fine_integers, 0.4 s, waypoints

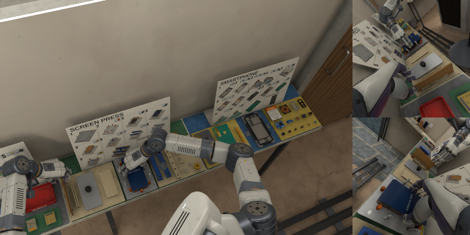R 504 7 46, 0 2 -100, 0 100 2, 70, tips 15 5 124, 24 90 125, 6 90 125, -10 41 60, -22 40 54. L 553 300 102, 0 0 -100, 0 100 0, 16, tips 15 -32 125, 23 -63 125, 6 -63 125, -10 -40 66, -21 -39 60. Base. Camera -12 158 1404, 44 -27 -86, -40 -91 8
50433,668,4557,65,31408,372,7038,1526,468,12408,2401,8996,12528,643,9016,12545,-969,4133,5955,-2168,4044,5398,55306,30005,10212,40,-31376,66,1595,1472,-3169,12474,2344,-6256,12528,635,-6272,12526,-996,-3992,6595,-2102,-3924,5969,0,0,0

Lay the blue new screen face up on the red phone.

50472,442,3997,67,31419,376,5568,1484,1125,12422,2383,8655,12544,637,8757,12505,-981,4073,6015,-2148,4045,5393,55310,29999,10218,41,-31380,68,1602,1467,-3170,12477,2341,-6259,12527,633,-6311,12531,-1001,-3982,6590,-2071,-3929,5978,0,-13,1
